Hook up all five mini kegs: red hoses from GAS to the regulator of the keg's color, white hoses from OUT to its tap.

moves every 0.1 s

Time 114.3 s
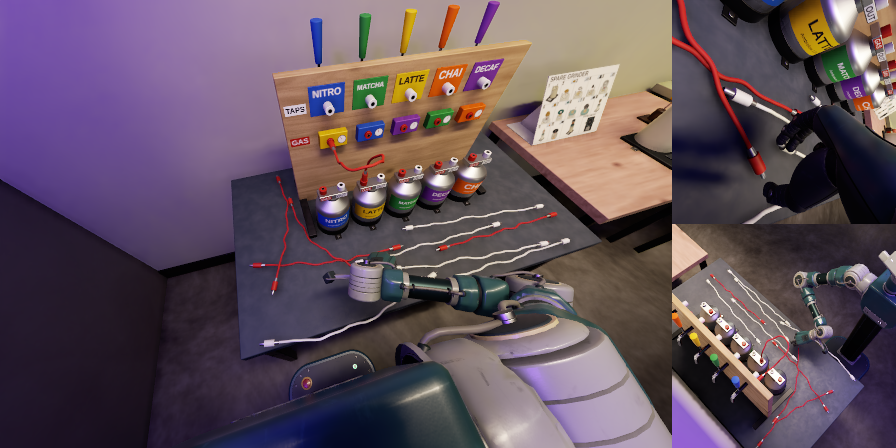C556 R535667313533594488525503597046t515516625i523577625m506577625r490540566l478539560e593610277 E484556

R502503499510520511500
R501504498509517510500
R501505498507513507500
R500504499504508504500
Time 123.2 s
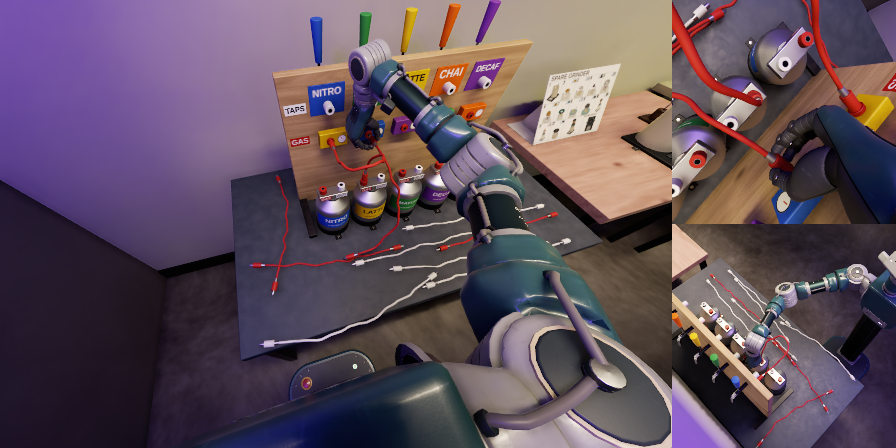C556 R529608398557575533426564480012t515534624i525560625m506561625r490543556l478542551e563571325 E484556

R498503501502500500500
R498502502t504526489
R498500503
R498499503
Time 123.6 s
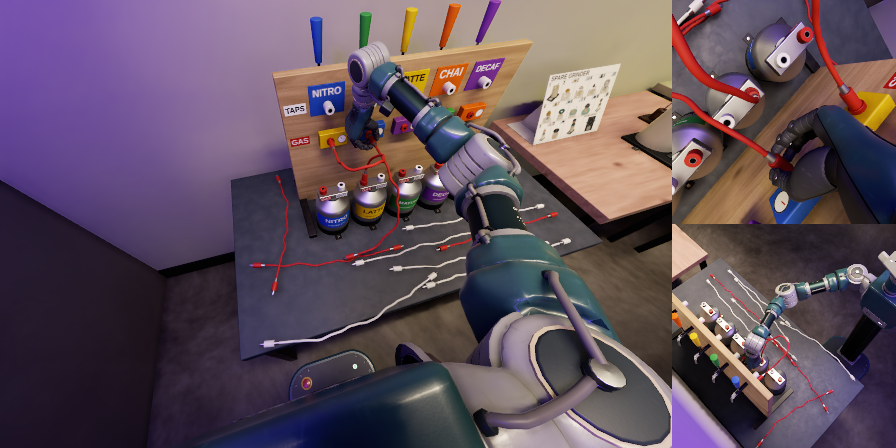C556 R529609399557575534426565481012t515533624i525560625m506561625r490543556l478542551e562571325 E484556

R498499503
hold
hold
R499499500
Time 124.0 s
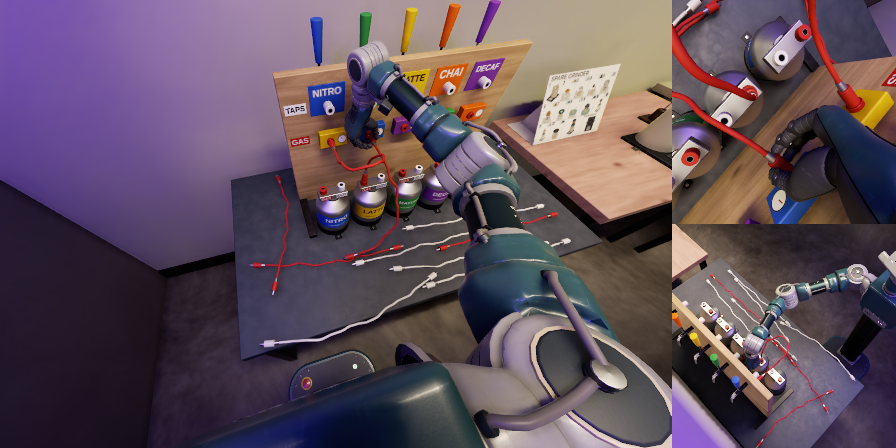C556 R529609400557575534426565481012t516534624i525560625m506561625r490543556l478542551e561571326 E484556

hold
hold
R498498502499500500500t503531486i496483493m499486493
R498497505498500500500t504538481i495479491m499482491
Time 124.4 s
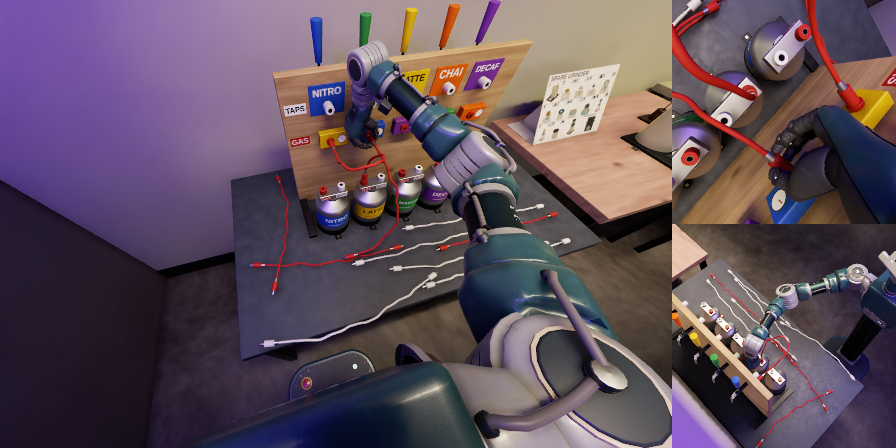C556 R528609401557575534426564480012t516534624i525560625m506561625r490543556l478542551e560570326 E484556

R498497508t504539480
R498497510
R498497510i496478490m498481490
R498497511t504538479i496479491
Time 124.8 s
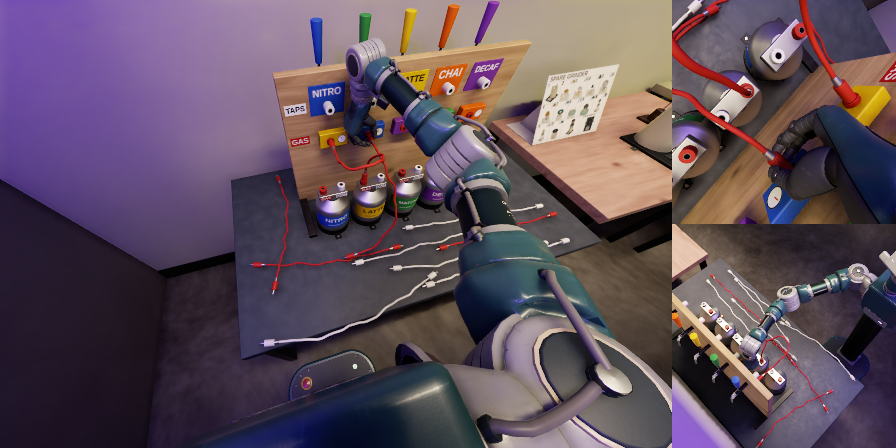C556 R528609404557576532426564479011t517536624i523562626m505561625r490543556l478542551e556569328 E484556

R498497510
hold
hold
R498497510
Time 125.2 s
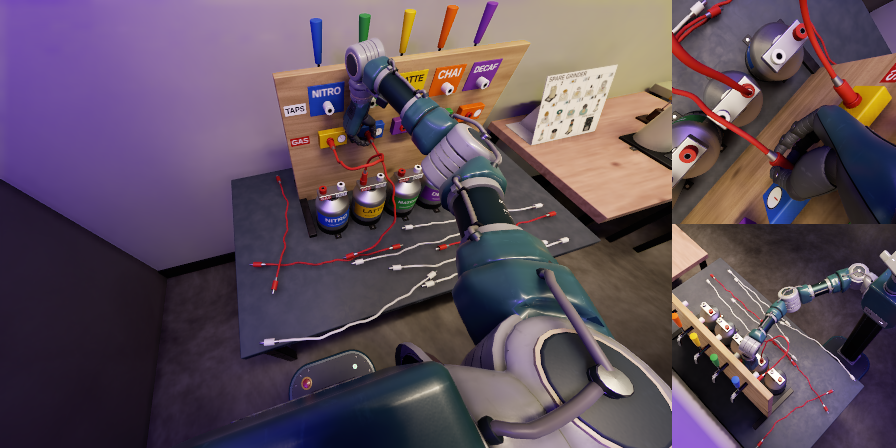C556 R528609404557576531427564478011t515536624i520562626m500561625r490543556l478542551e554568329 E484556

hold
hold
hold
R499498502
R500499495
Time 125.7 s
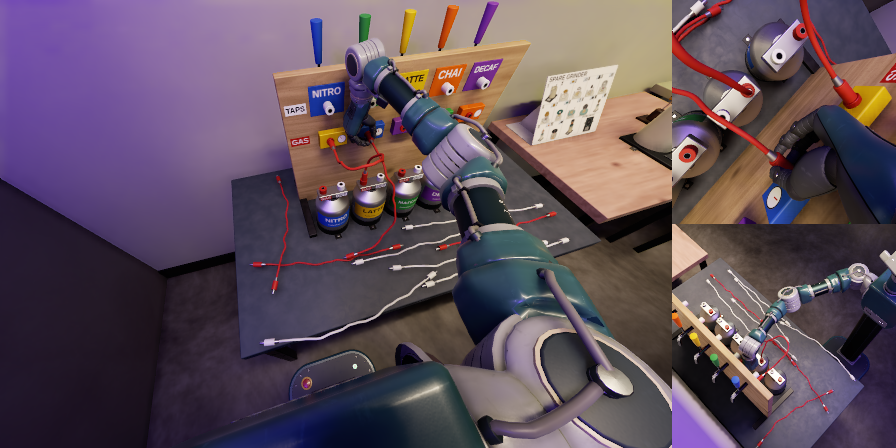C556 R528609404557576532427564478011t515535624i521562626m500561625r490543556l478542551e555569329 E484556

R500499495
hold
hold
hold
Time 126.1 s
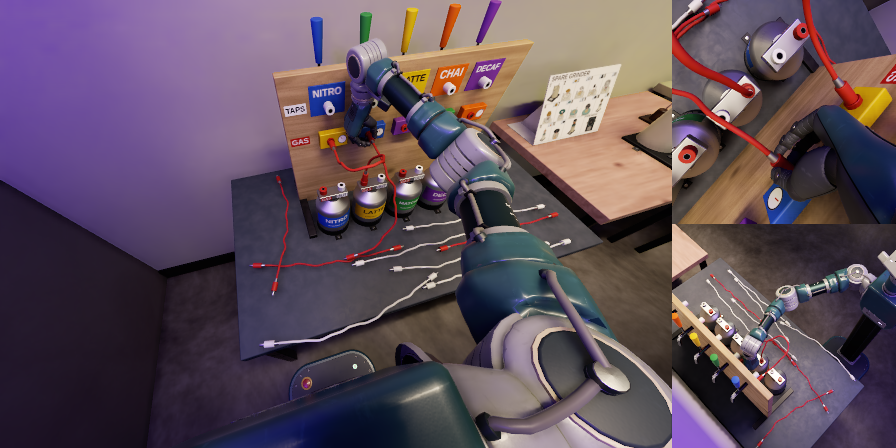C556 R528609402557576533426564479011t514535624i520561625m500561625r490543556l478542551e558570326 E484556

R499498497
R499498496
hold
hold
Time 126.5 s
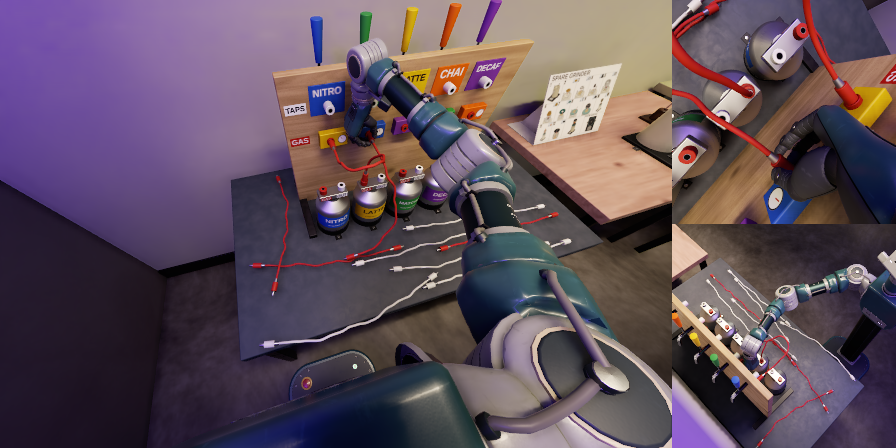C556 R528609401557576533426564479011t513535624i520561625m500561625r490543556l478542551e559570326 E484556

R499498497
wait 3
Rt505525490i500486495m504487494
R500499497t501504499i500498500m501498500
Rt500499500i500501500m500501500
Rt500499500i500502500m499501500
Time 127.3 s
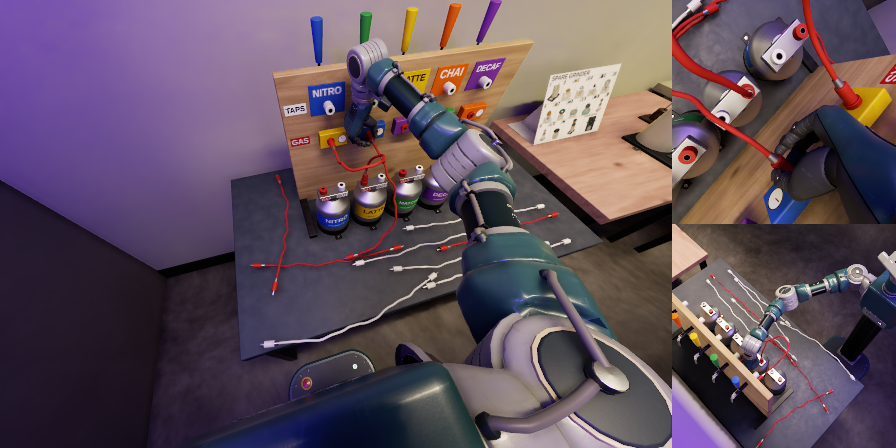C556 R528609401557576533426564480014t512533624i520563626m500562626r490543556l478542551e559570326 E484556

R500499498t501499499i500502499m499501499
Rt501498500i499502500m499502500
Rt502491500i501507500m501508500r500499502l500499501
Rt502486500i502512500m503515500r500498506l501498505
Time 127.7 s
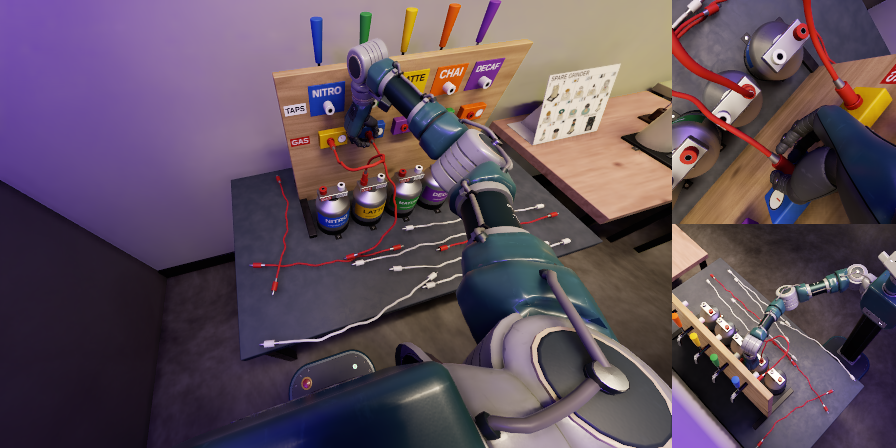C556 R528609401557576533426564480021t513530624i519566626m499566625r490543556l478542551e559570326 E484556

Rt501483500i503516500m505518500r500498504l500499504
Rt501486500i503513500m503514500r500497504l500499503
Ri502507500m504506500r500498504l501498503
Ri501502500m503500500l501498503
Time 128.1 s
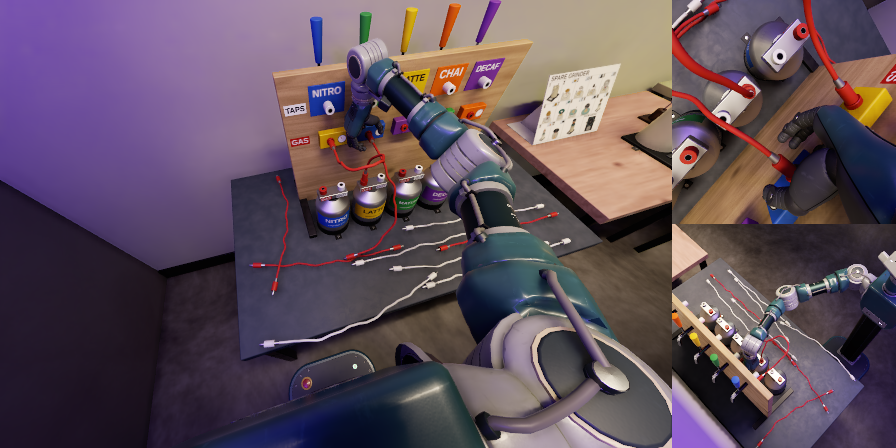C556 R528609401557576533426564480055t515512624i523582626m504584625r490539562l478539556e559570326 E484556

hold
Rm501499500r500501502l500500501
Rl500501501
hold
R498497497l500501501
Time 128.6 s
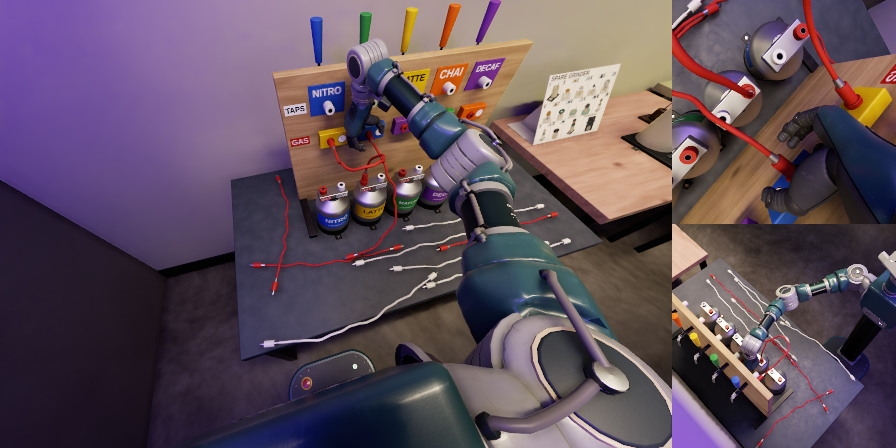C556 R528609401557576533426564480056t515511624i523582626m506582625r490540565l479539559e559570326 E484556

R493490494r500500501
R491484491
R495480489
R505479486
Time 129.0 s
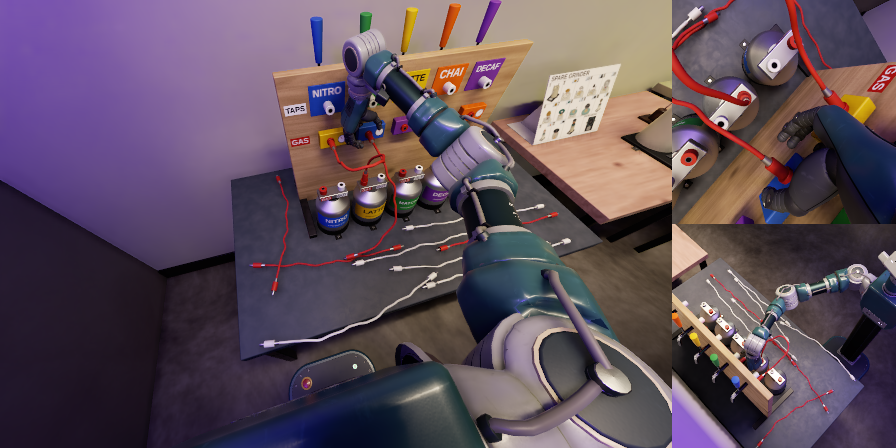C556 R526603399557576533426564480056t515511624i523582626m506582625r490540566l478539559e560568326 E484556

R521480481501501501500
R535481474501502503500
R543482466501502504500
R540482459503503505500
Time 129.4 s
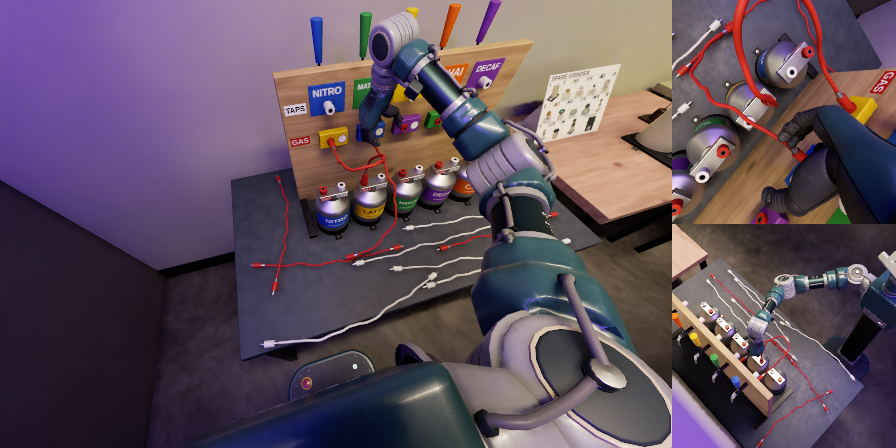C556 R539595388554577534423562482056t515511624i523582626m506582625r490540566l478539559e576569320 E484556

R529483453503505506500
R514484449503507507500
R499485444504509508500e536496471
R487487440504511508500e531494473
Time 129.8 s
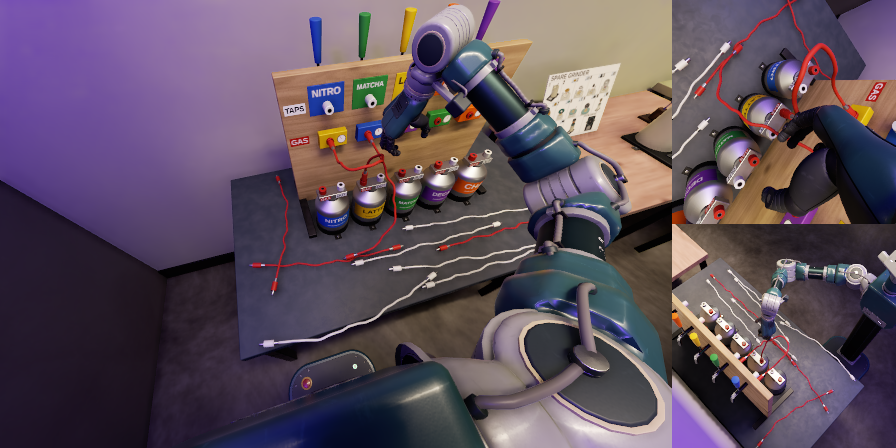C556 R546588367550580534416555494056t515511624i523582626m506582625r490540566l478539559e595569306 E484556

R478493439504514507500
R471502443504516507500
R467513450504517507500
R467525459504518506500
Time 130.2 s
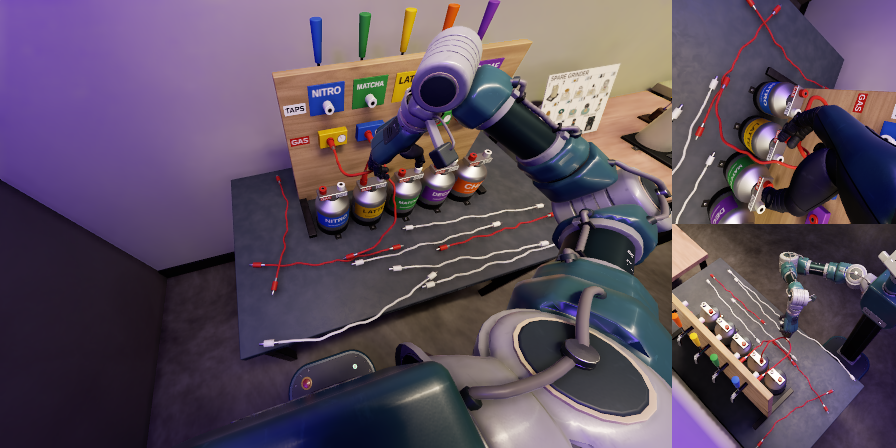C556 R535588343549582529413546517056t515511624i523582626m506582625r490540566l478539559e601569301 E484556

R468537469504520506500
R471546478504522506500
R474553487504525506500
R477556494504527506500
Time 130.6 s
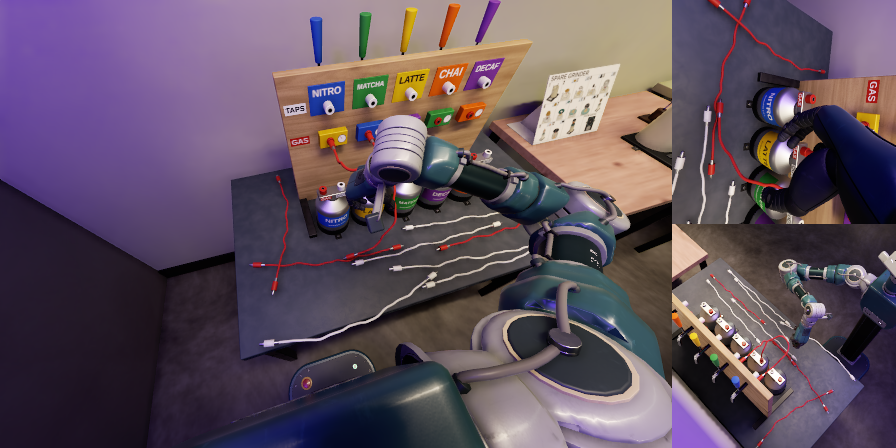C556 R523608333550585518420537548056t515511624i523582626m506582625r490540566l478539559e595580303 E484556

R481556499504528505500
R484553502504528504500
R487549504504529503500
R488547505503529503500
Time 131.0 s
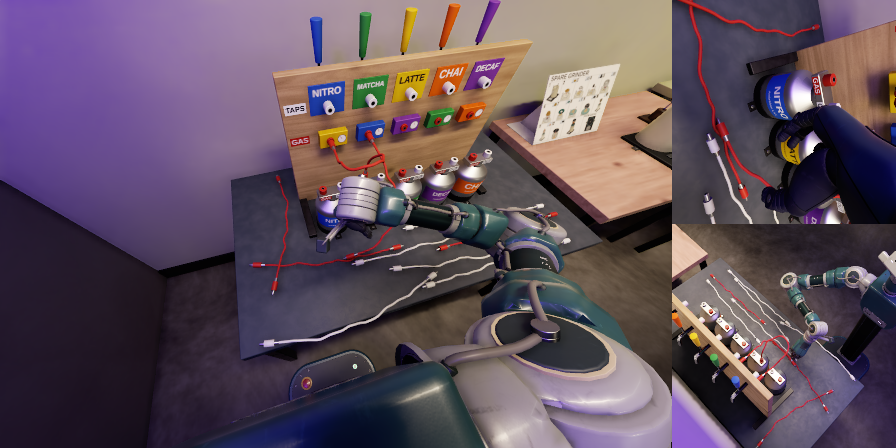C556 R516632333549587501446529579056t515511624i523582626m506582625r490540566l478539559e586595303 E484556

R490547506503528503500
R491546507503526503500
R491546507502523502500
R491544506501518502500
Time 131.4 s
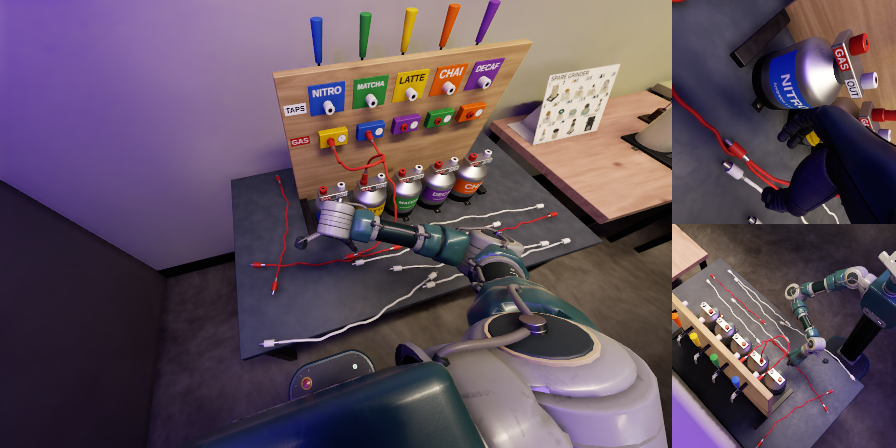C556 R512652336542589485481525595056t515511624i523582626m506582625r490540566l478539559e576608299 E484556

R493538504501511501500e488513494
R495530503501506501500e492507496
R497522502501503501500
R499515500
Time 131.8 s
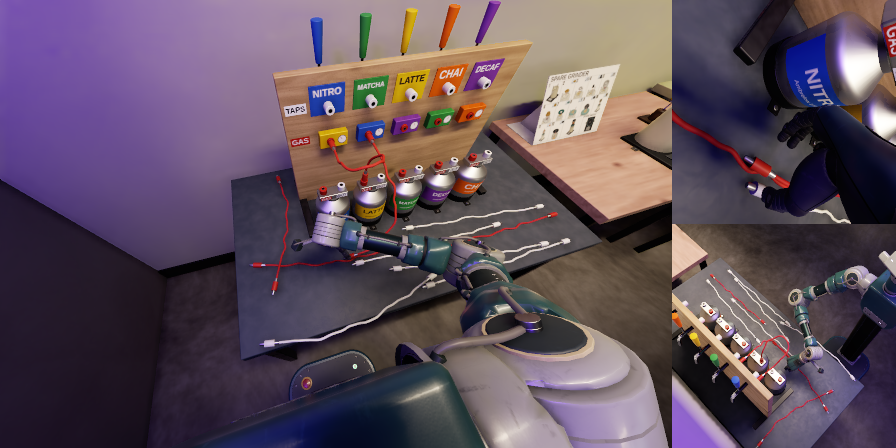C556 R509667338539590481492524597056t515511624i523582626m506582625r490540566l478539559e572613297 E484556

hold
hold
hold
hold
R500500499
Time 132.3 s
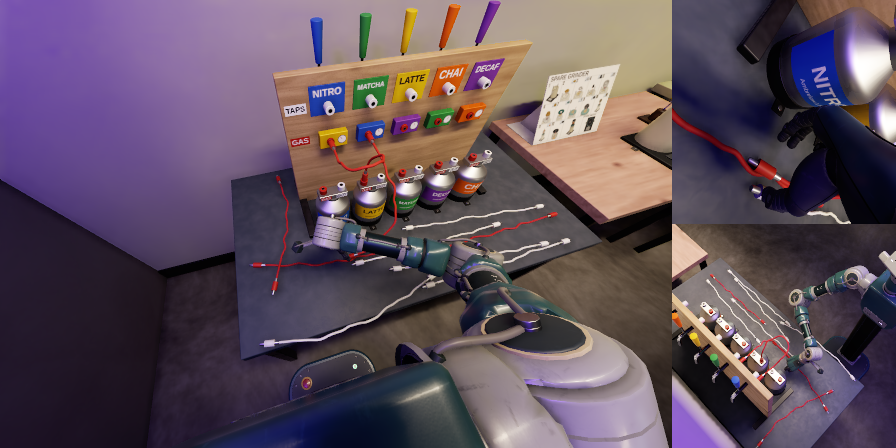C556 R509669338539590481492524597056t515511624i523582626m506582625r490540566l478539559e572613297 E484556

R499500499e499504497
Re495515486
R499499499e491523476
Re488525472
